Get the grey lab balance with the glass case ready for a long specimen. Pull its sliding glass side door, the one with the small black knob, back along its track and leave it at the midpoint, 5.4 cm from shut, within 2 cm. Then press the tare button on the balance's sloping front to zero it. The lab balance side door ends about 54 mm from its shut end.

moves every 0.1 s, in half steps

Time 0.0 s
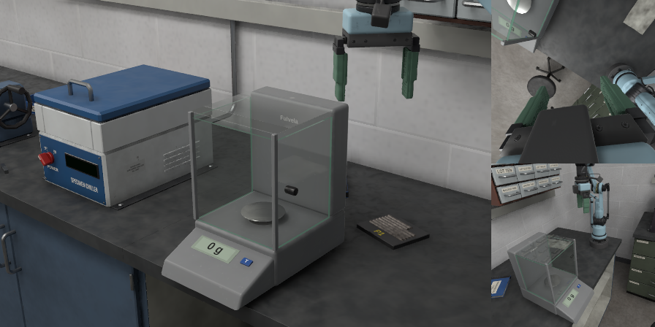C522 R546578518500600500600500505094

R500500500500500500484
R495508505504494501500
R487522512509486505468
R478538519515476508500
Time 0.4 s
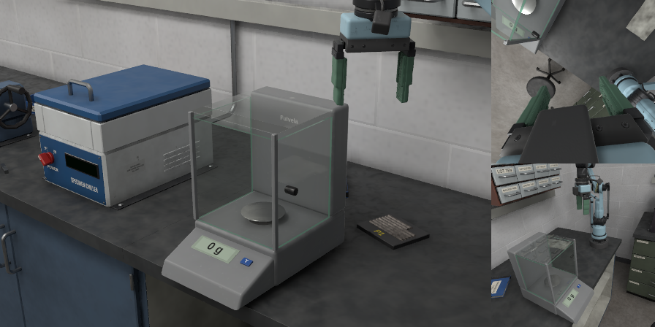C522 R544580519498600504599502511082

R471550524519470510460
R465560529521466509473
R462568531522464511475
R458572533522464511500
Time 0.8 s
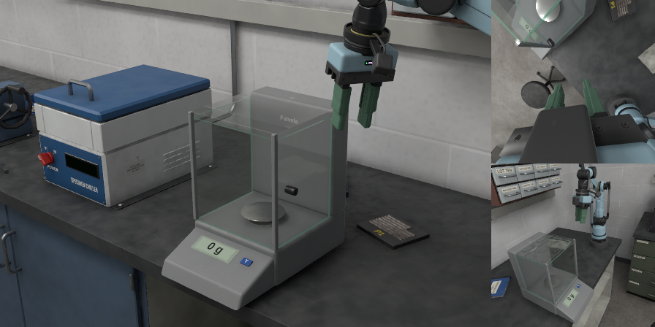C522 R538593525488598516594505535036

R456574534522466511500
R454574534524466511500
R456572534524466511500
R460568531522466511500
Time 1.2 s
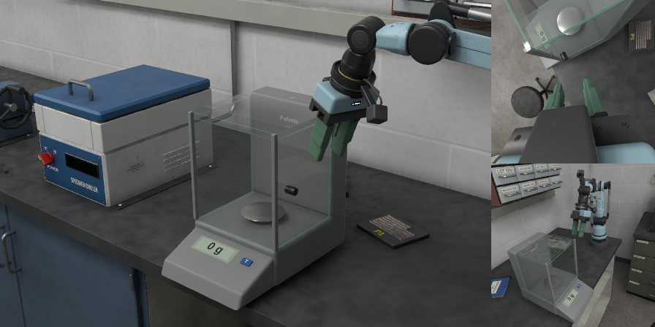C522 R529607532476593527582504557036

R463562529521466509500
R467552524519468510500
R472542520517472508500
R481528512513480506500
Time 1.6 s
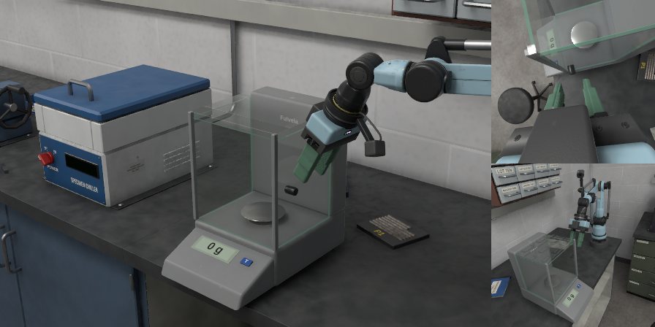C522 R523617536465588533569501573036

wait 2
R500500500
hold
R498504502
R493518507
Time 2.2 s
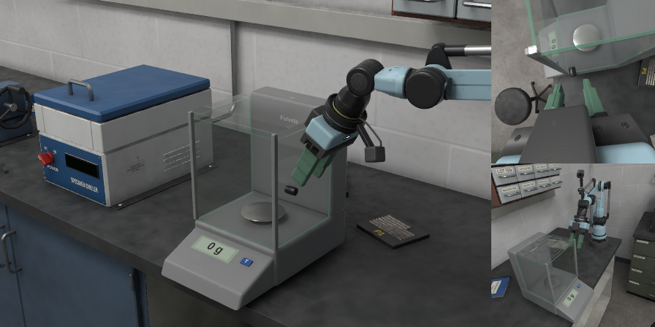C522 R522618537463587534567500574036

R487532512
R484544516
R484544516
R488538514
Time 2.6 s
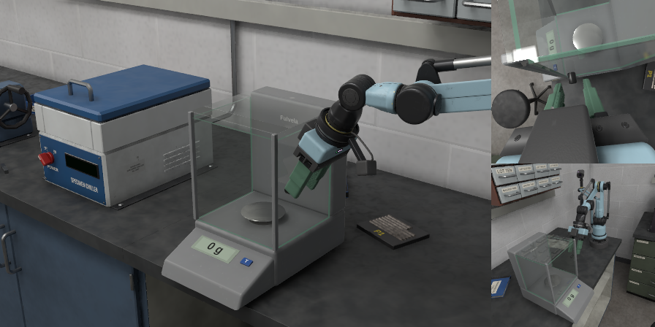C522 R519625539463587534567500574036

R491526509500498500464
R495514505
R496506502500500500500
hold
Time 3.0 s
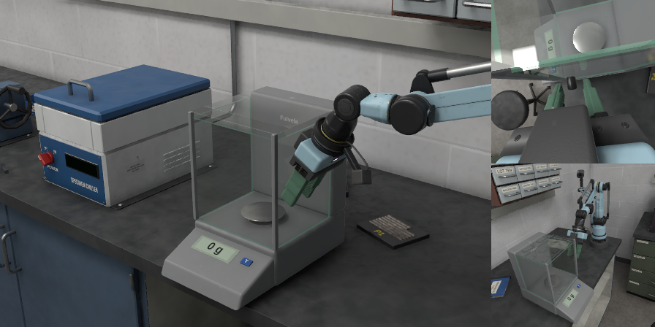C522 R518630541463587533566500575036

R502500504
R512500513
R521500524
R530500534
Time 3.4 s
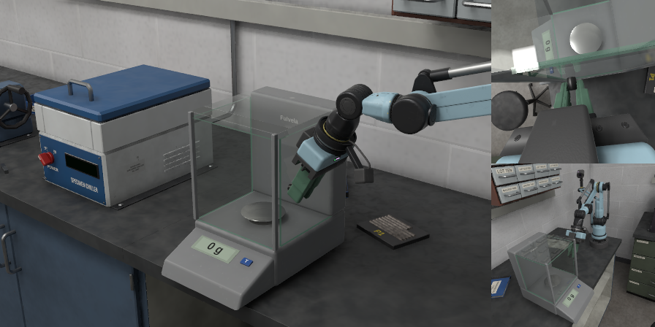C522 R520630543463587533567500574014

R537500540
R535500538
R526500529500500500521
R516500516
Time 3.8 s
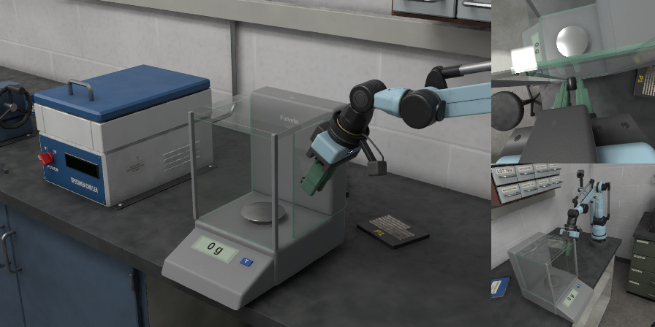C522 R526630550463587533566500575014

R507500507
hold
hold
hold
hold
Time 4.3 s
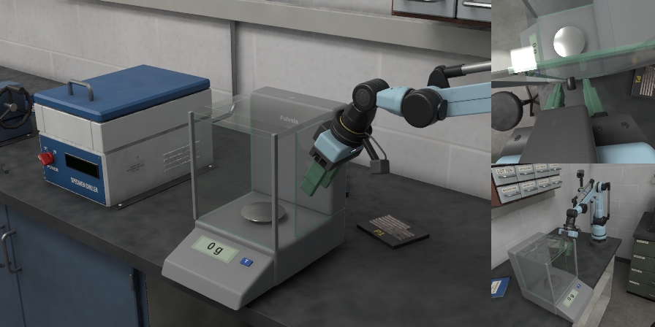C522 R527630551463587533567500575035

R503506492496510500500
R506514481492520499500
R502520468490530497500
R495522460488534498500
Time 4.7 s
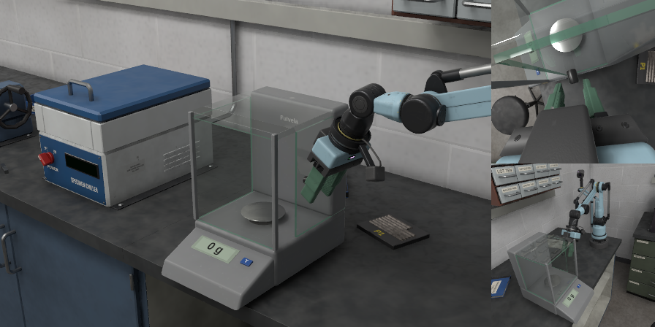C522 R527633547468589534577503564035

R484522454486538498500
R478522452484538498500
R470524451484540498500
R466526452484540498484
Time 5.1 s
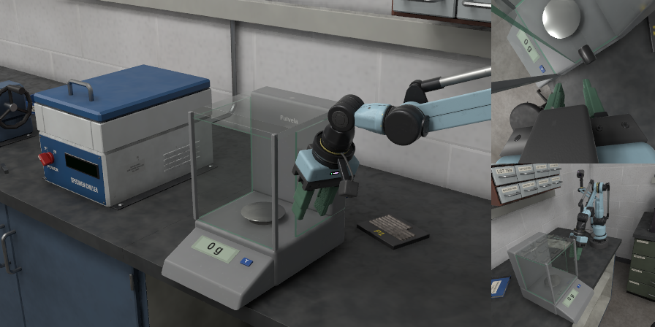C522 R522637538478592531591508541035

R460526457484540498500
R457526461486540500464
R454528467486540500500
R450530472486540498500
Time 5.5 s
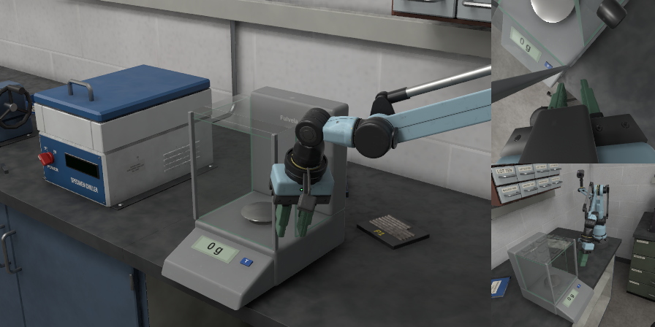C522 R515642531486595528598510517027

R449530480486540498500
R450528488488540498500
R451530498490540499500
R452530506492540497500
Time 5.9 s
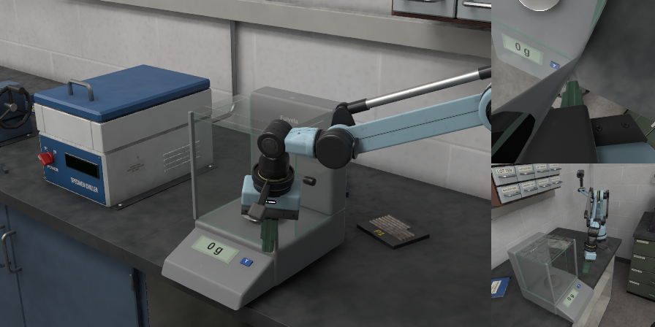C522 R504649529495598522599508485000

R456530516494542497500
R460530521495542495500
R467530524499540494500
R473530526501540494500
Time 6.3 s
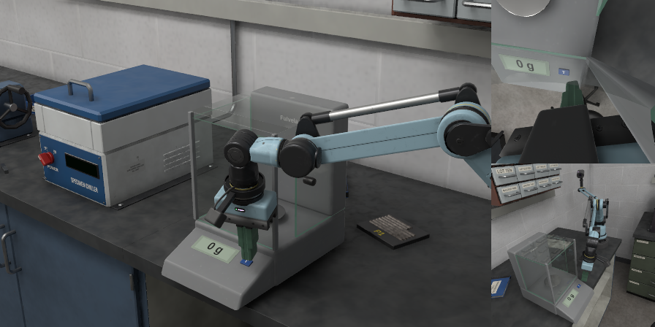C522 R496655533505598519591504458000

R479528523501540494500
R485526522503538494500
R490520517503532494500
R495516511503526494500
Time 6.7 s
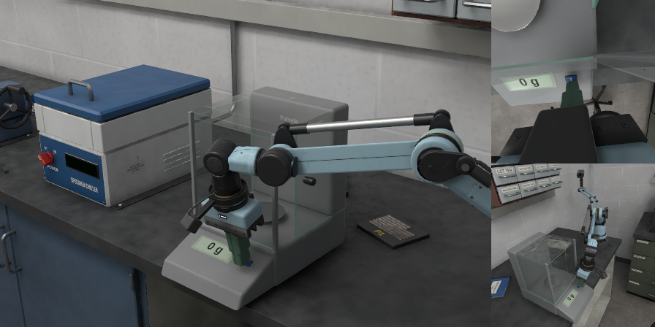C522 R493659537514597518578500437000

R499516506501516496500
R500516504
R502514504
R502512504
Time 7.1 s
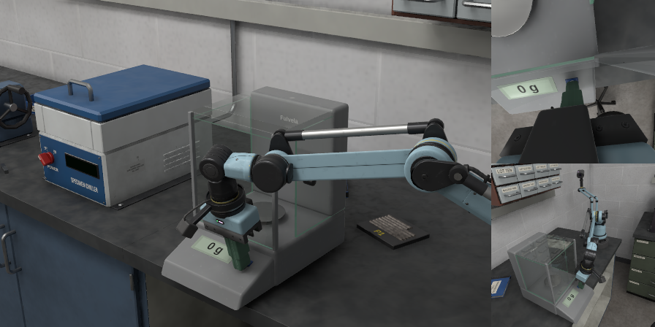C522 R494662537517597518574500433000

hold
hold
R498492496498500502513
R495474491497500504540
R489452477489500509540
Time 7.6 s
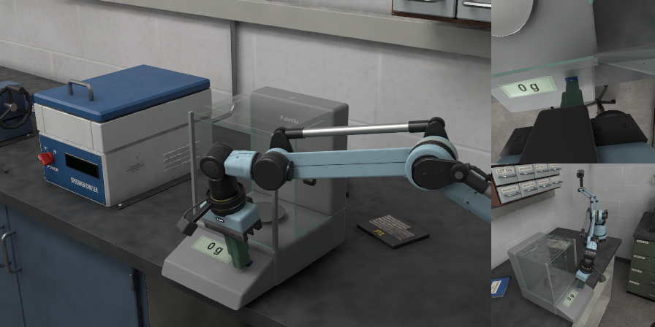C522 R493660537515597517574500433000

R486438466484500514540
R485432458482500516540
R484434452482500516540
R486446455484500514540
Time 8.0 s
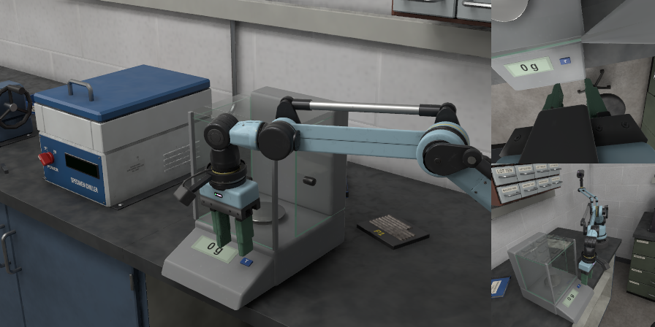C522 R491649530507599508574500433040

R490462467487500512540
R494480483493500507532
R497492492
hold
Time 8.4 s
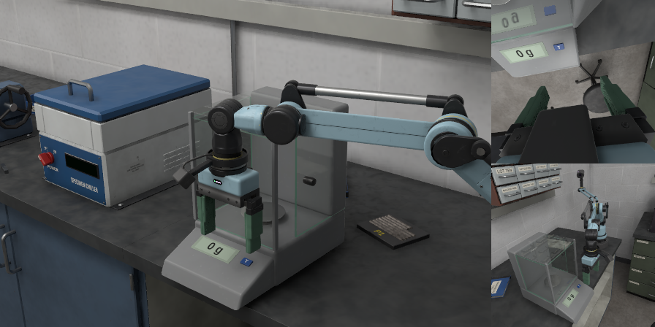C522 R489642524500600500574500433094

hold
hold
hold
hold
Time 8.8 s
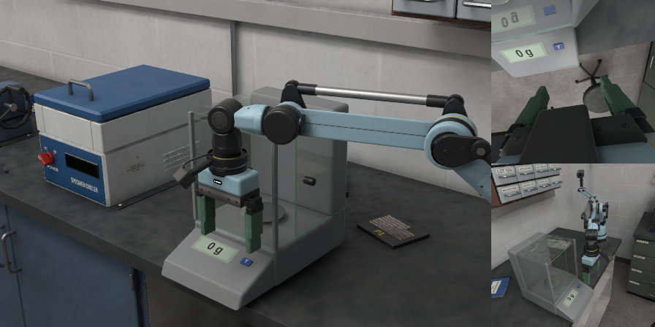C522 R489642524500600500574500433094

hold
hold
hold
hold
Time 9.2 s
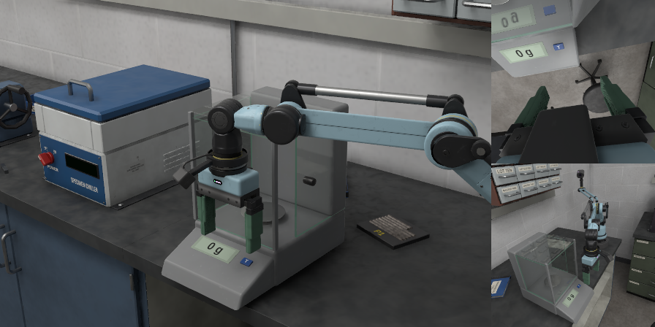C522 R489642524500600500574500433094

done
